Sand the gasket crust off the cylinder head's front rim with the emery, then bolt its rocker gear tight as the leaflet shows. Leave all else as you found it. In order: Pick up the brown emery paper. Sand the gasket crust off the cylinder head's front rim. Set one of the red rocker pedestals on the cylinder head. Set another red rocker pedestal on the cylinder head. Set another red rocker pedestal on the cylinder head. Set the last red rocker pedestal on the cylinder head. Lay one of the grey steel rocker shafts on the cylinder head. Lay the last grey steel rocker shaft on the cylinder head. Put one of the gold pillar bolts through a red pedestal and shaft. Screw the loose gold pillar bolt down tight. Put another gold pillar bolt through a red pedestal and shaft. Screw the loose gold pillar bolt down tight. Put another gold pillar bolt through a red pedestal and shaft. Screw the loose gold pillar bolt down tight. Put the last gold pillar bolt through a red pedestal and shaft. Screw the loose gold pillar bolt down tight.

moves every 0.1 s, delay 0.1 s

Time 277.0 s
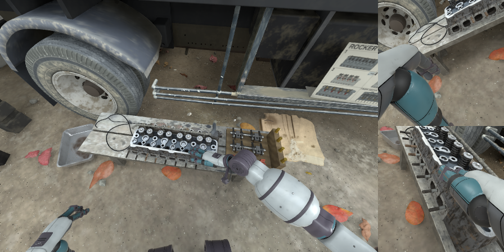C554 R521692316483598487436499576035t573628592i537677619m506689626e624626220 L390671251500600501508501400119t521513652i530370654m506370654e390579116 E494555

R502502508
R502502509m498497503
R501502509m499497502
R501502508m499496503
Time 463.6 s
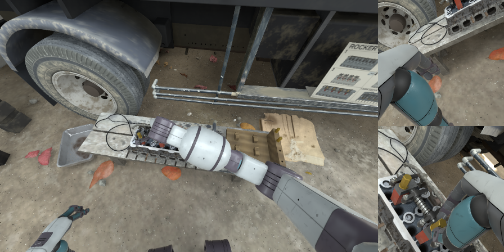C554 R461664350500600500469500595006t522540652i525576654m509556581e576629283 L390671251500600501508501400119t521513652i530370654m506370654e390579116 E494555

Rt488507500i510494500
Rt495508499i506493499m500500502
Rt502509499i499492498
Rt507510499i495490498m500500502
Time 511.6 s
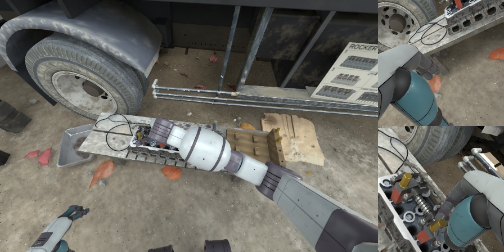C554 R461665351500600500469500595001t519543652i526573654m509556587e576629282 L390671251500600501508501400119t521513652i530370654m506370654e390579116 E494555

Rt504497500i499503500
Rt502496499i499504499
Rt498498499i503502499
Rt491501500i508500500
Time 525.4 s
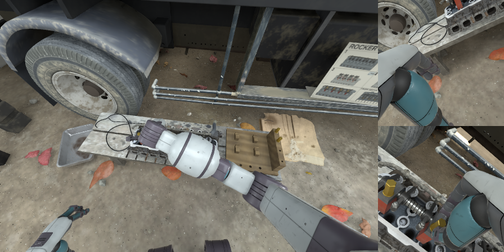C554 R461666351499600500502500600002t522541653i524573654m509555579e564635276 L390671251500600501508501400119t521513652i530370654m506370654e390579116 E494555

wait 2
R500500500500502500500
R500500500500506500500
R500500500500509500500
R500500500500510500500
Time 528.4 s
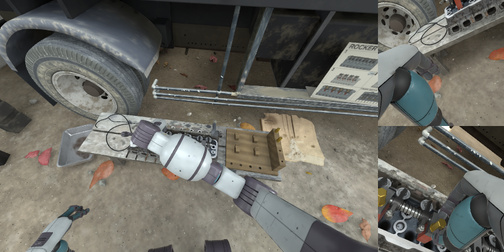C554 R461666351499600500524500597008t521537653i524578655m509554584e555637272 L390671251500600501508501400119t521513652i530370654m506370654e390579116 E494555

Rm500500503
Rm500500503
Rm500500503
R499500500m500500503
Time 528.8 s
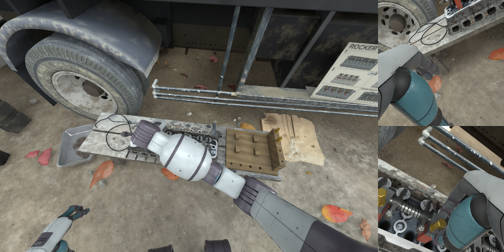C554 R461666351499600500524500597009t521537653i523579655m509554591e555637272 L390671251500600501508501400119t521513652i530370654m506370654e390579116 E494555

hold
Rm500500501
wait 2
Rt500496501i499503500
Ri499504500
Rt500496500
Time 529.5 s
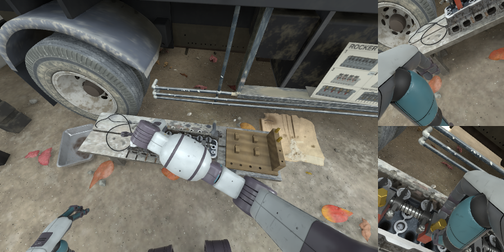C554 R461666351499600500524500597011t521536653i523581655m509554593e555637272 L390671251500600501508501400119t521513652i530370654m506370654e390579116 E494555

Ri500502500
hold
hold
R500497500
R500491500500499500500
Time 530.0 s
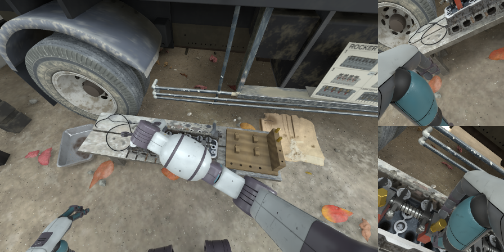C554 R461666351499600500524500597015t521533653i523583655m509554593e555637272 L390671251500600501508501400119t521513652i530370654m506370654e390579116 E494555

R500490500500494500500
R500494500500488500500e516495509
R501498500500484500500
R501499501500482500500
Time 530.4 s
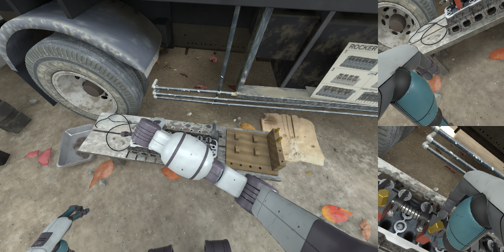C554 R461663350500600500515500599015t521533653i523583655m509554593e558636274 L390671251500600501508501400119t521513652i530370654m506370654e390579116 E494555

R500500501500481500500
R500500501500481501500
R501499501500482501500e523491509
R500499500499482501500
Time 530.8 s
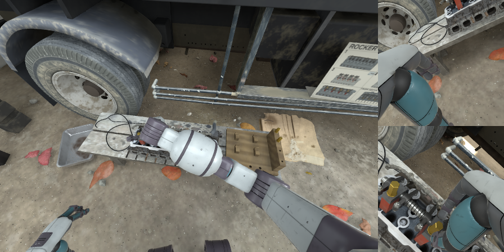C554 R461662351500600501489499599015t521533653i523583655m509554593e567634277 L390671251500600501508501400119t521513652i530370654m506370654e390579116 E494555

R500499501499482500500
R500500500500481500500
R501499501500481501500
R501500500499482501500e520487512
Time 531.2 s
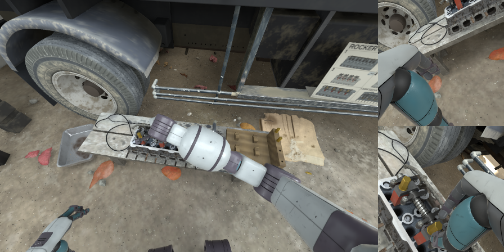C554 R461662351501600501463500593015t521533653i523583655m509554593e575630281 L390671251500600501508501400119t521513652i530370654m506370654e390579116 E494555

R500500501499483501500
R500500501500485501500
R500500500499489501500
hold
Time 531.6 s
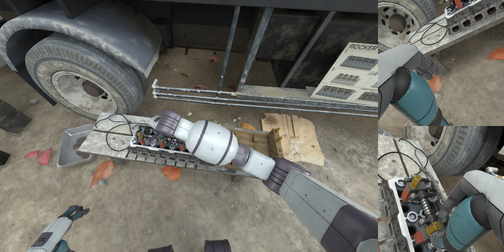C554 R461662351500600501442500581015t521533653i523583655m509554593e582625286 L390671251500600501508501400119t521513652i530370654m506370654e390579116 E494555

hold
R500500500500500500500
hold
R500501500500498500500t500503500i500497500
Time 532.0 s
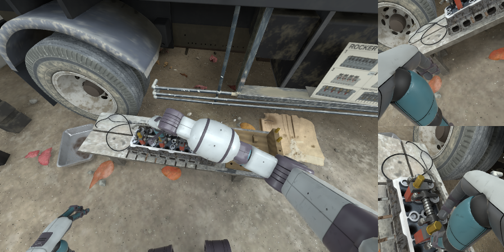C554 R461662351500600500438500579015t521533653i523583655m509554593e583624287 L390671251500600501508501400119t521513652i530370654m506370654e390579116 E494555

R500502500500496500500t501506499i501493498m500500499
R500502500500493500500t500501500i500498500m500501500
R499503500500491500500t500502500i500497500
R500504500500488500500t501508498i501492498m500500497
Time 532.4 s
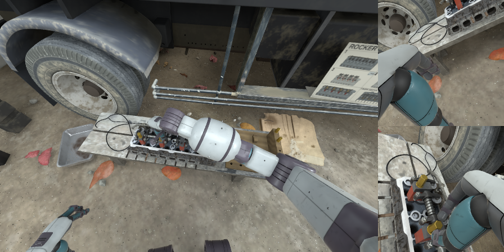C554 R461663351500600500432500574010t521536653i523579654m509554593e584623287 L390671251500600501508501400119t521513652i530370654m506370654e390579116 E494555

R500505500500486501500t500499500i500499500m500499500
R500504500500486501500t500499501i500503501
R500505499499488500500t499496501m500500502
R500503500499490500500
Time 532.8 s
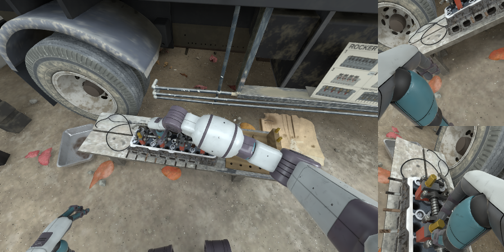C554 R461665351500600501420499560009t521537653i524578655m509554593e587620290 L390671251500600501508501400119t521513652i530370654m506370654e390579116 E494555

R500502500499493500500
R500502500500496501500
R500501500500498501500
hold
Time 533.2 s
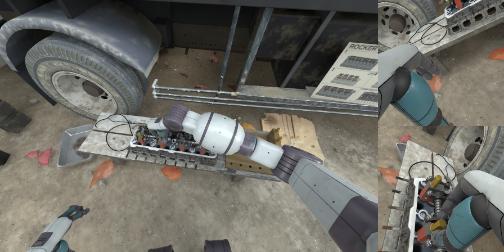C554 R460666351500600500415499552011t521536653i524580655m509554593e588617292 L390671251500600501508501400119t521513652i530370654m506370654e390579116 E494555

hold
Rt500503500i500495499
Rt500505500i500493499
Ri500494500
Rt500504500i500496500
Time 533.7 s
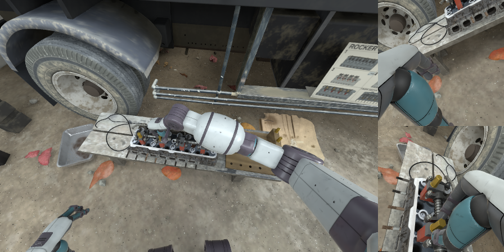C554 R461666351499600500414499552007t521538653i524576655m509554593e588617293 L390671251500600501508501400119t521513652i530370654m506370654e390579116 E494555

Rt500499500i500501500
Rt501513496i502487495m500500498
Rt503527490i505473489m500499496
Rt505537484i507464482
Rm500500496
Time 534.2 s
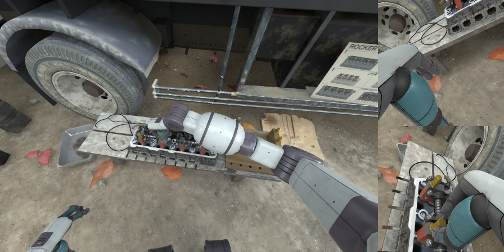C554 R461666351499600500415499552001t521542652i525572654m509554591e588617292 L390671251500600501508501400119t521513652i530370654m506370654e390579116 E494555

Rm500500496
Ri506465483m500500496
Rm500500496
Rm500500496
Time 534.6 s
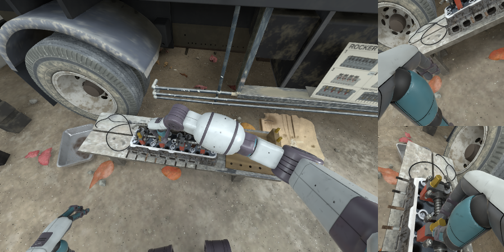C554 R461666351499600500415499552000t522543652i525572654m509554586e588617292 L390671251500600501508501400119t521513652i530370654m506370654e390579116 E494555

hold
Rm500500496
hold
hold
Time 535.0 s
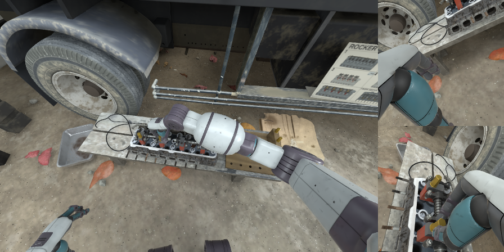C554 R461666351499600500415499552000t522543652i525572654m509554581e588617292 L390671251500600501508501400119t521513652i530370654m506370654e390579116 E494555

R500500499500513499500m500501498
R500500499500527499500e488519482
R501500499500531500500
R501500499500529500500
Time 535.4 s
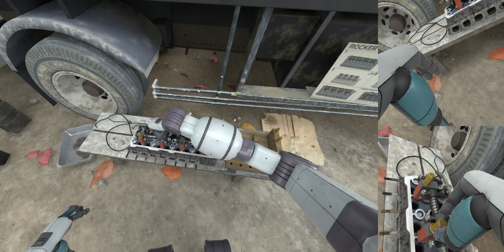C554 R460666351499600500430500571000t518543652i525572654m509555579e586621289 L390671251500600501508501400119t521513652i530370654m506370654e390579116 E494555

R501500499500526499500
R502500500501523499500t512534485m500501500
R502500500501520499500
R503500499501519499500e483510491
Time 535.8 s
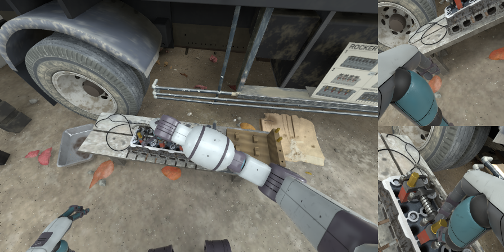C554 R460666350498600500458499591000t514544651i526571654m509555579e578629281 L390672251500600501508501400119t521513652i530370654m506370654e390579116 E494555

R503500499500519498500t516534485
R503500499500519498500
R503500499500519499500
R503500499500517499500t518534485
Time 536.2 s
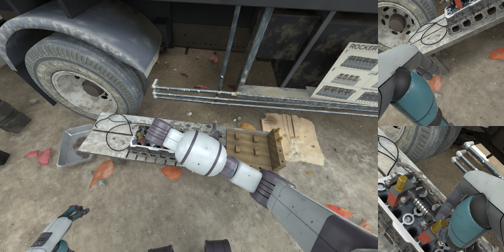C554 R460666350498600500483500599000t513544651i527571654m509556579e571633277 L390671251500600501508501400119t521513652i530370654m506370654e390579116 E494555

R503500499500512498500
hold
Rt520535485
hold
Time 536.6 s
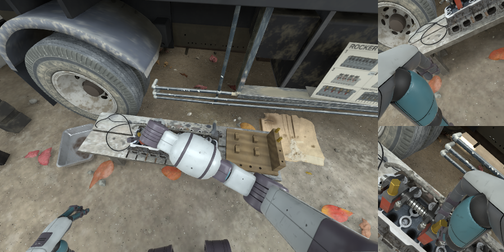C554 R460666350499600501496499600000t513544651i527570654m509556579e565636274 L390671251500600501508501400119t521513652i530370654m506370654e390579116 E494555

R500500500500500500500t521535485
hold
Rt523535484
hold
R500500500500500500500
Rt524536483
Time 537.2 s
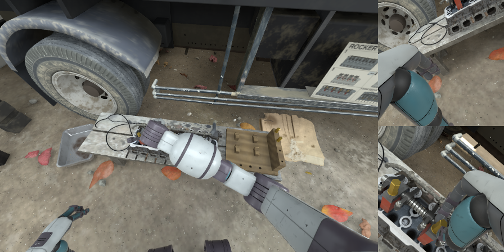C554 R460666351499600501495499600000t513544651i527570654m509556579e565636274 L390671251500600501508501400119t521513652i530370654m506370654e390579116 E494555

hold
Rt525536483
Rt522535484i504468483
Rt513517495i501484494
Rt500500499i500500501
Rt500499500i500501500
hold
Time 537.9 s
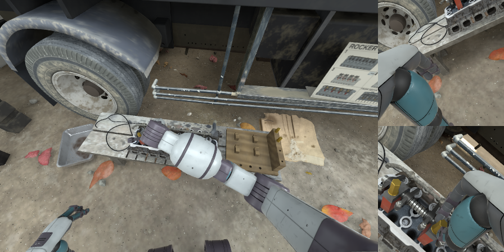C554 R460665351498600501494499600000t512543651i527571655m509556579e565636274 L390671251500600501508501400119t521513652i530370654m506370654e390579116 E494555

Rt502500500i500501499
Rt502499500
Rt503495500i499505500m500500501
Rt507490501i498511500m500499507
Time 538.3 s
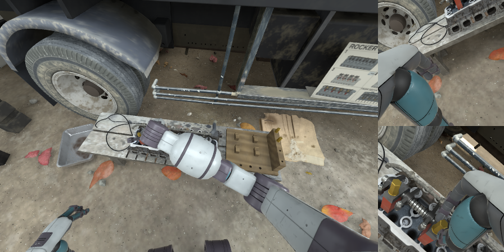C554 R460666351498600501495499600003t512541651i527573654m509556579e565636274 L390671251500600501508501400119t521513652i530370654m506370654e390579116 E494555

Rt509490502i497513500m500500507
Rt506495501i497507500m500500507
Rt503499501m500500507
Ri499498500m500499506
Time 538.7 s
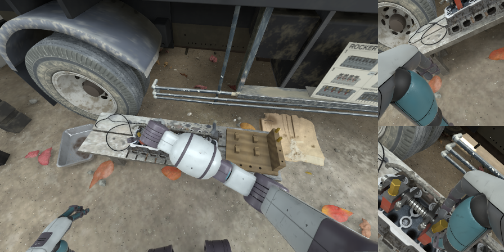C554 R460666351498600501495499600018t520531653i524585654m509555586e565636274 L390671251500600501508501400119t521513652i530370654m506370654e390579116 E494555

Rm500499505
Rt501501500
hold
hold
R501491499499501499500
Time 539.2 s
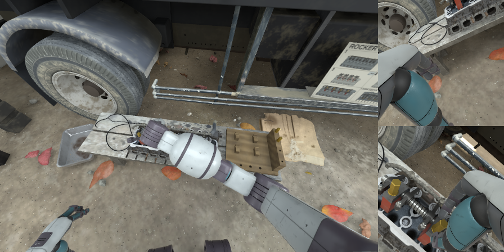C554 R460666351498600501495499600016t521532653i523583654m509554592e565636274 L390671251500600501508501400119t521513652i530370654m506370654e390579116 E494555

R505482499499502499500
R513478500500503499500
R525481500500504499500
R539488500500505499500e527498496
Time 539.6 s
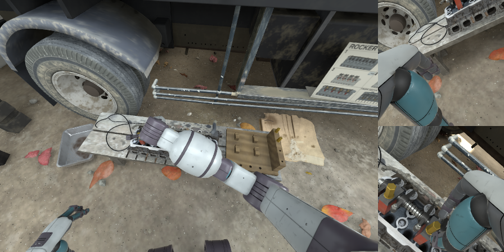C554 R463660350499600500497500600016t521533653i523583654m509554592e565635275 L390671251500600501508501400119t521513652i530370654m506370654e390579116 E494555

R548495500500506499500e536498492
R553499501500507500500e539498488
R554499501500508500500e538498486
R554500501500508499500e538496485
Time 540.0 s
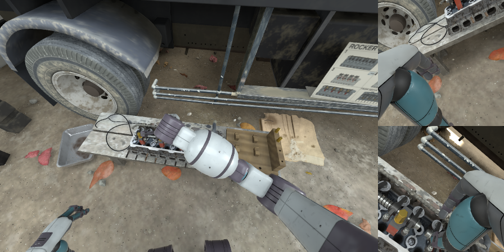C554 R481656350500600501506499600016t521533653i523583654m509554592e579635271 L390671251500600501508501400119t521513652i530370654m506370654e390579116 E494555

R554500500500508499500e537495485
R554499500500507499500e537494484
R554499501500507499500e537493483
R553499501501508499500e536490483
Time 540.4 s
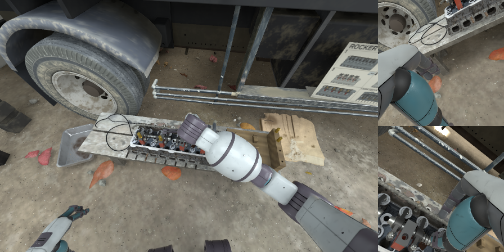C554 R504656350500600501517499599016t521533653i523583654m509554592e595633264 L390671251500600501508501400119t521513652i530370654m506370654e390579116 E494555

R553500500501508499500e536489483
R554499501500507499500e535488483
R554499501500507499500e534487482
R553499501500508499500e534485482
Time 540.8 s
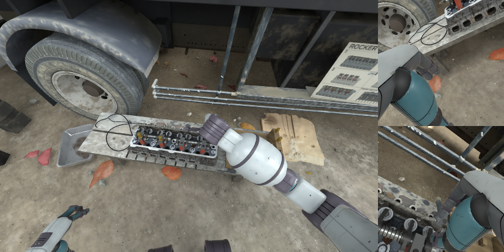C554 R526656350501600502527498596016t521533653i523583654m509554592e610628256 L390671251500600501508501400119t521513652i530370654m506370654e390579116 E494555

R553499500501508499500e533484482
R554500500500507499500e533483481
R554500501500507499500e532481481
R554499501501508499500e530480482
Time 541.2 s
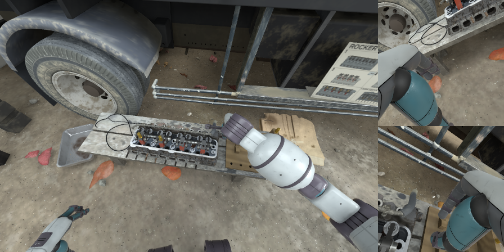C554 R549656350502600502538497593016t521533653i523583654m509554592e624622248 L390671251500600501508501400119t521513652i530370654m506370654e390579116 E494555

R554499500501508499500e529479481
R553499500500507500500e528478482
R553499501500507500500e527477483
R554499501501508499500e526477483
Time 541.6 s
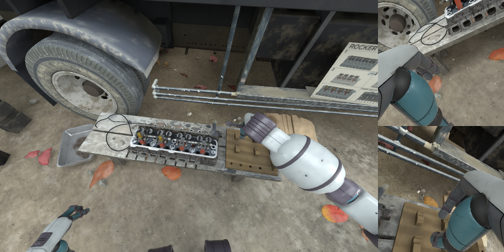C554 R571655349503600502547497588016t521533653i523583654m509554592e637613240 L390671251500600501508501400119t521513652i530370654m506370654e390579116 E494555

R554499501501508499500e524476483
R553499501500507499500e522476484
R554499500500507499500e521476485
R554500500501508499500e520476485
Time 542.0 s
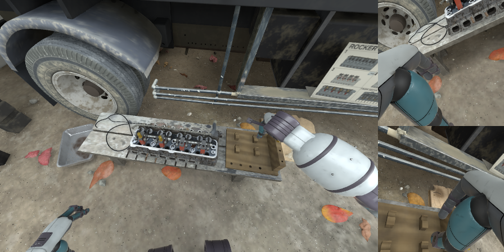C554 R594655350503600503557496582016t521533653i523583654m509554592e647603233 L390671251500600501508501400119t521513652i530370654m506370654e390579116 E494555

R553501501501507499500
R551508501500506499500
R547516501500504500500
R539522501e506490490
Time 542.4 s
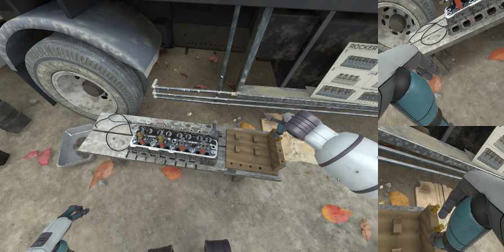C554 R616656349504600503564495576016t521533653i523583654m509554592e654593227 L390671251500600501508501400119t521513652i530370654m506370654e390579116 E494555

R531523501e504494493
R521519501e501499496
R514514501e500501497
R507507500e499501499
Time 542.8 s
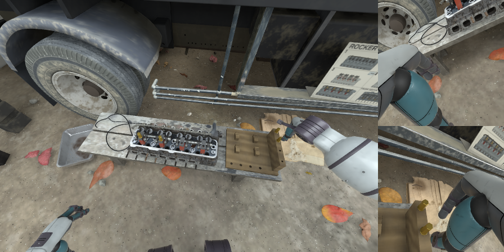C554 R630665350504600502566496575016t521533653i523583654m509554592e656590223 L390671251500600501508501400119t521513652i530370654m506370654e390579116 E494555

Re499501499
R500500500
hold
hold
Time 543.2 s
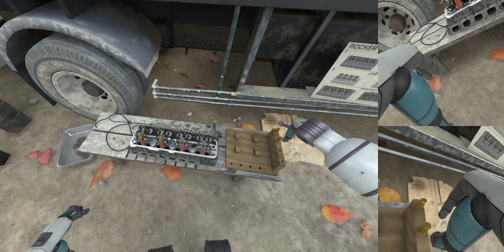C554 R632667350504600503566495575016t521533653i523583654m509554592e656591223 L390671251500600501508501400119t521513652i530370654m506370654e390579116 E494555

hold
R499506502500501500500t500503500i500498500
R499514504
R498521505t501514497i502487497m500500498
R497523505501500500500t500501500i500499500m500500501
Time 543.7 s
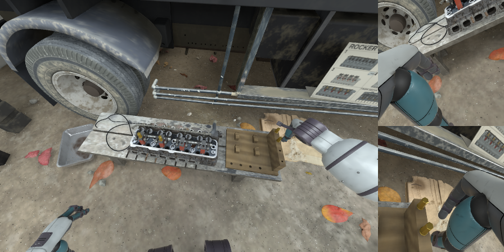C554 R631670351504600503566495575013t522535653i523582654m509554592e654593223 L390671251500600501508501400119t521513652i530370654m506370654e390579116 E494555

R498520505t500504499i500496499m499500500
R498515504t501511497i501490497m500500497e494508502
R499508502t500498501i500502501m500500501
Rt500505499i500497499m500500498
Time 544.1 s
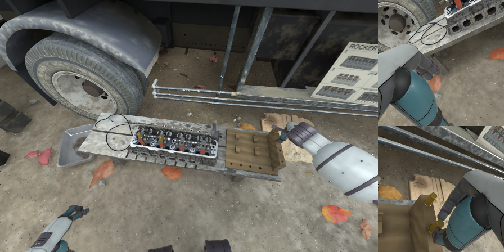C554 R631678353504600503566495575003t522541652i524575653m508554592e650599224 L390671251500600501508501400119t521513652i530370654m506370654e390579116 E494555

Rt500493502i499507502m500500503
Rt500497501
Rt500503500i500498500m500500501
R500500500t502521494i503480494m500500497
